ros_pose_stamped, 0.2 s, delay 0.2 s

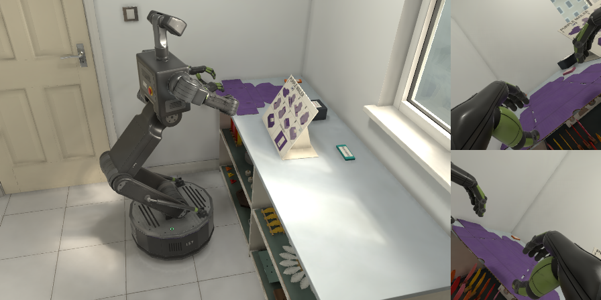R 408 170 839, 67 16 -73, 72 11 68, 52, tips 16 15 125, 21 80 125, 4 82 125, -12 80 122, -27 83 109. L 463 355 840, 56 -38 -73, -63 38 -68, 51, tips 15 -14 124, 21 -80 126, 4 -80 126, -12 -80 122, -27 -82 109. Base. Camera -624 -1726 1905, 41 71 -56, 87 -50 1
right_pose: {position: {x: 0.4084, y: 0.1699, z: 0.8389}, orientation: {x: 0.598, y: 0.712, z: 0.296, w: 0.218}}
right_gripper: {position: 0.0517}
right_thumb: {thumb_x: 0.0155, thumb_y: 0.0146, thumb_z: 0.1246}
right_index: {index_x: 0.0209, index_y: 0.0804, index_z: 0.1254}
right_middle: {middle_x: 0.0043, middle_y: 0.0821, middle_z: 0.1252}
right_ring: {ring_x: -0.0121, ring_y: 0.0803, ring_z: 0.1218}
right_little: {little_x: -0.0275, little_y: 0.0827, little_z: 0.1089}
left_pose: {position: {x: 0.4626, y: 0.3552, z: 0.8402}, orientation: {x: -0.453, y: 0.813, z: -0.326, w: 0.166}}
left_gripper: {position: 0.0511}
left_thumb: {thumb_x: 0.0150, thumb_y: -0.0137, thumb_z: 0.1244}
left_index: {index_x: 0.0210, index_y: -0.0796, index_z: 0.1255}
left_middle: {middle_x: 0.0039, middle_y: -0.0800, middle_z: 0.1256}
left_ring: {ring_x: -0.0123, ring_y: -0.0804, ring_z: 0.1215}
left_little: {little_x: -0.0275, little_y: -0.0823, little_z: 0.1092}
base: {forward: 0.0000, left: 0.0000, turn_left: 0.000}

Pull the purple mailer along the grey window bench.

right_pose: {position: {x: 0.3915, y: 0.1793, z: 0.8342}, orientation: {x: 0.541, y: 0.702, z: 0.369, w: 0.279}}
right_gripper: {position: 0.0357}
right_thumb: {thumb_x: 0.0156, thumb_y: 0.0262, thumb_z: 0.1233}
right_index: {index_x: 0.0209, index_y: 0.0720, index_z: 0.1254}
right_middle: {middle_x: 0.0044, middle_y: 0.0767, middle_z: 0.1252}
right_ring: {ring_x: -0.0121, ring_y: 0.0726, ring_z: 0.1218}
right_little: {little_x: -0.0275, little_y: 0.0749, little_z: 0.1092}
left_pose: {position: {x: 0.4468, y: 0.3448, z: 0.8351}, orientation: {x: -0.396, y: 0.793, z: -0.417, w: 0.202}}
left_gripper: {position: 0.0278}
left_thumb: {thumb_x: 0.0161, thumb_y: -0.0329, thumb_z: 0.1220}
left_index: {index_x: 0.0210, index_y: -0.0680, index_z: 0.1240}
left_middle: {middle_x: 0.0039, middle_y: -0.0721, middle_z: 0.1241}
left_ring: {ring_x: -0.0122, ring_y: -0.0729, ring_z: 0.1216}
left_little: {little_x: -0.0275, little_y: -0.0747, little_z: 0.1091}
